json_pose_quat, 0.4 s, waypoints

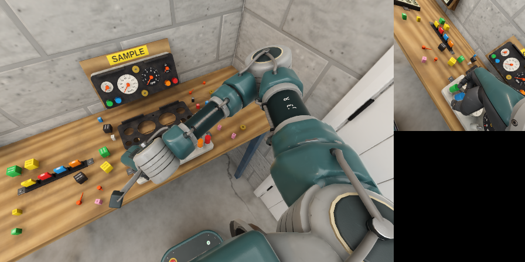R 376 37 82, 1 0 -100, 88 48 1, 20, tips 15 23 124, 15 71 126, 7 44 74, -10 40 66, -22 39 59. Base. Camera 118 -34 598, 52 -24 -82, -43 -90 0
{"arm": {"position": [0.376, 0.037, 0.082], "rotation": [0.004, 0.510, 0.860, 0.002], "gripper": 0.020, "thumb": [0.015, 0.023, 0.124], "index": [0.015, 0.071, 0.126], "middle": [0.007, 0.044, 0.074], "ring": [-0.010, 0.040, 0.066], "little": [-0.022, 0.039, 0.059]}, "base": [0.000, 0.000, 0.000]}

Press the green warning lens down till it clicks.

{"arm": {"position": [0.376, 0.037, 0.077], "rotation": [0.004, 0.510, 0.860, -0.002], "little": [-0.021, 0.039, 0.059]}}
